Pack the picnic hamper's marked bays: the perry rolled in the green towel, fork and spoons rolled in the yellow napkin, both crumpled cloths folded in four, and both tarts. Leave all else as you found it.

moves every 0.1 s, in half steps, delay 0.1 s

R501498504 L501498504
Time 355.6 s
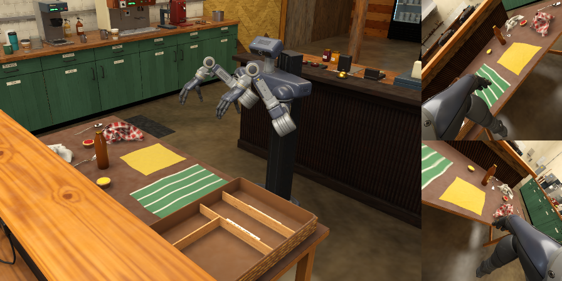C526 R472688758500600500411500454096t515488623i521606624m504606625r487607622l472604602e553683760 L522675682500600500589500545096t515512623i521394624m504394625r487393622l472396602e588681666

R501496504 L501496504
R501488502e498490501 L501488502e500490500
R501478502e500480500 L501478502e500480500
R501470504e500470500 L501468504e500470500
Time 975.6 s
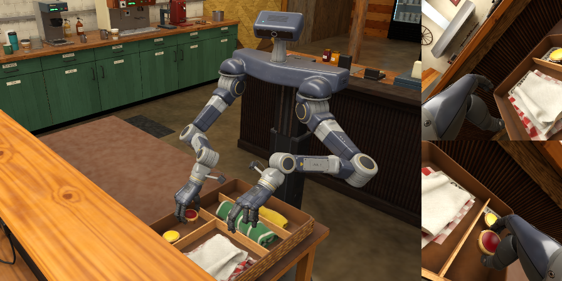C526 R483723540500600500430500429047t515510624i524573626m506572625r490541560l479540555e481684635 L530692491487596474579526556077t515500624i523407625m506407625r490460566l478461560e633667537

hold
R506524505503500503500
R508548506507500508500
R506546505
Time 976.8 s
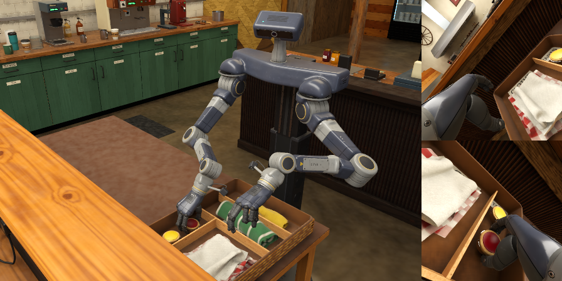C526 R484734540496600503430500429047t515510624i524573626m506572625r490541560l479540555e485687634 L530692491487596474579526556077t515500624i523407625m506407625r490460566l478461560e633667537

R504500505t500499500i500502500m500502500
R504500507t500497500i500503500m500503500
Rt500496500i500504500m500505500
R501498504t500493500i500512500m500512500r500500501l500500501
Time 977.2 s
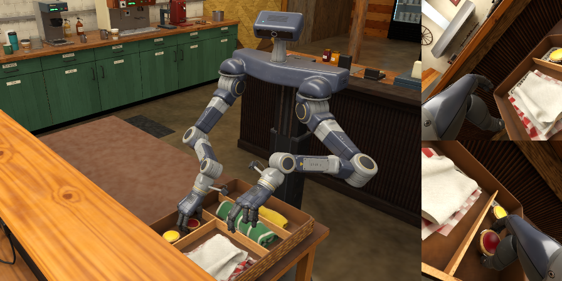C526 R485735541496600503430500428052t515508624i524575626m506574625r490541560l479540555e485687635 L530692491487596474579526556077t515500624i523407625m506407625r490460566l478461560e633667537

R501498504t500489500i500517500m500518500r500500502l500499502
Rt500493500l500499503
Rt500499500r500500502
Rr500500502l500500502
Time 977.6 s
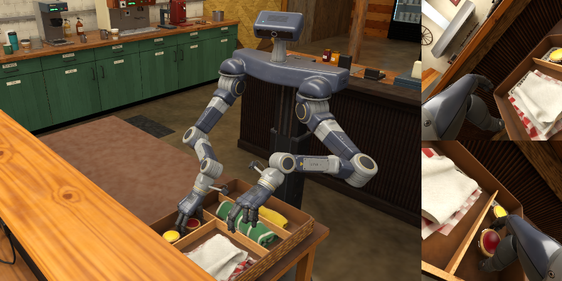C526 R485735541496600503430500429078t515499624i524593626m506593625r490541563l478539558e485687635 L530692491487596474579526556077t515500624i523407625m506407625r490460566l478461560e633667537

hold
Rt500501500r500500502
Rl501500501
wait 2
R499484502
R501464502
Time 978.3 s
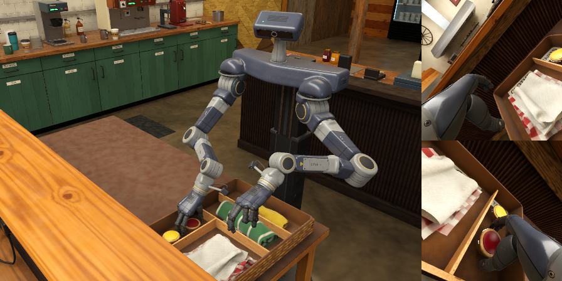C526 R485734541496600504430500429077t515500624i524593626m506593625r490541565l479539560e485687635 L530692491487596474579526556077t515500624i523407625m506407625r490460566l478461560e633667537

R501438502e484480488
R499418504e478472484 L504496505
R502406512e479472485 L520486517
R505404524e481476491 L537476526502502499500
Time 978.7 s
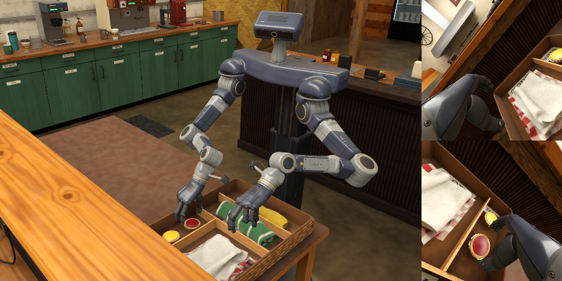C526 R485719541496600503430500429077t515500624i524593626m506593625r490541565l479539560e482684633 L531692491487596474579526556077t515500624i523407625m506407625r490460566l478461560e633667537

R510420541499494502500e481490512 L545472532501504498500
R513440557495488506500e482504531 L545472532501504498500
R513450565494488506500e483510541 L543472533501504498500
R513452565496488507500 L543472533501504498500
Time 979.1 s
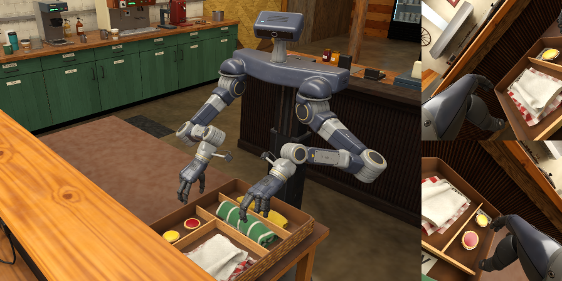C526 R487702552492600499435495424077t515500624i524593626m506593625r490541565l479539560e476682639 L542685498488596475581524554077t515500624i523407625m506407625r490460566l478461560e643664542

R515454562496486507500 L545474530501504498500
R515454562494486506500 L544472528502504499500
R515452562495486506500 L545472530501504498500
R515452562496486507500 L543474533501504498500e535480527
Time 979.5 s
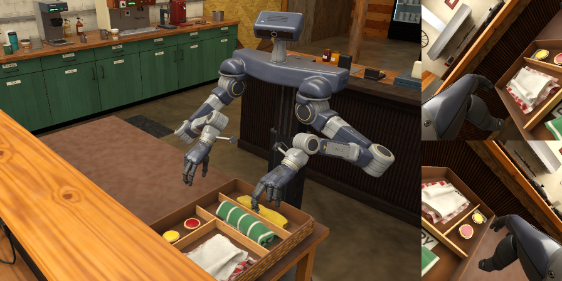C526 R490692564488599494443488419077t515500624i524593626m506593625r490541565l479539560e474684645 L551680504488596476582523552077t515500624i523407625m506407625r490460566l478461560e650662547

R513452563494488508500 L543472533501504498500
R512456559495488506500 L540474530501504498500
R507474538e489494514 L524484518
R502492514500498500500e492494502
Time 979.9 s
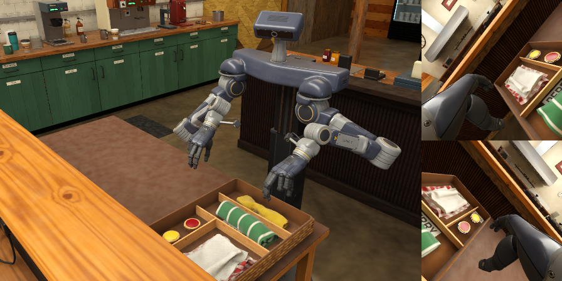C526 R493682577484598489452482414077t515500624i524593626m506593625r490541565l479539560e472684651 L560675511489597477584521549077t515500624i523407625m506407625r490460566l478461560e658659555

Re498498499
hold
L501498504
hold
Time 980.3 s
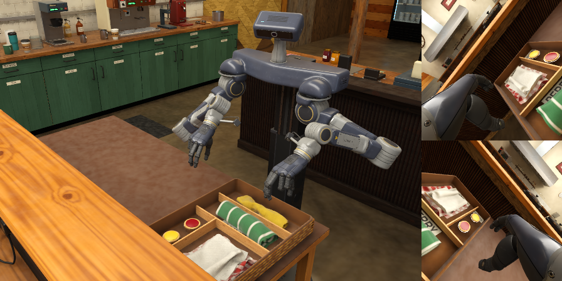C526 R492682577484598489452483414077t515500624i524593626m506593625r490541565l479539560e471683651 L560675510489597477584521549077t515500624i523407625m506407625r490460566l478461560e658659555

hold
hold
R501500502
hold
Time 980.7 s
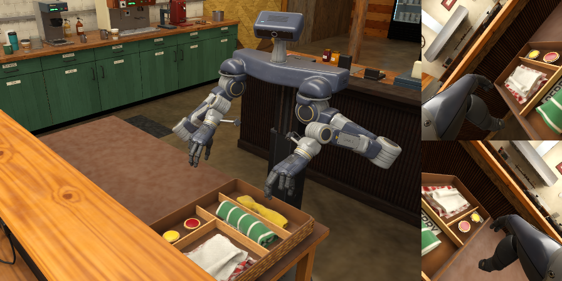C526 R493682577484598489452483414077t515500624i524593626m506593625r490541565l479539560e471683651 L560675510489597477584521550077t515500624i523407625m506407625r490460566l478461560e658659555

hold
hold
hold
hold
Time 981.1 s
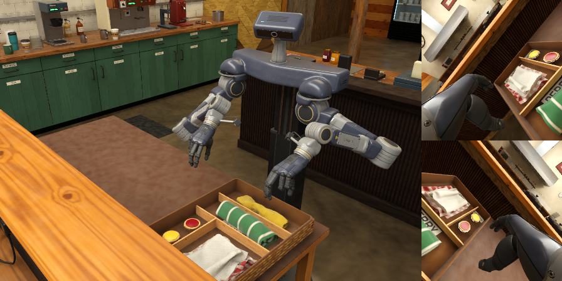C526 R493682577484598489452483414077t515500624i524593626m506593625r490541565l479539560e471683651 L560675510489597477584521550077t515500624i523407625m506407625r490460566l478461560e658659555

hold
hold
hold
hold
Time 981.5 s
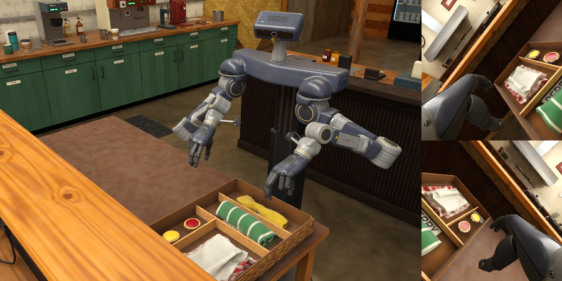C526 R493682577484598489452483414077t515500624i524593626m506593625r490541565l479539560e471683651 L560675510489597477584521550077t515500624i523407625m506407625r490460566l478461560e658659555

done
